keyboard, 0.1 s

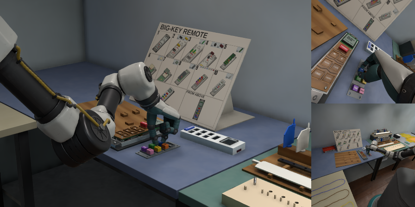R 8 562 1349, -6 100 -5, 77 7 63, 2, tips 15 34 125, 16 58 126, 6 44 71, -9 40 63, -21 39 57. Base. Camera 582, 0 32 95, 100 1 0

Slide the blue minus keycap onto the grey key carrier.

> thumb 0 -2 0 index 0 2 0
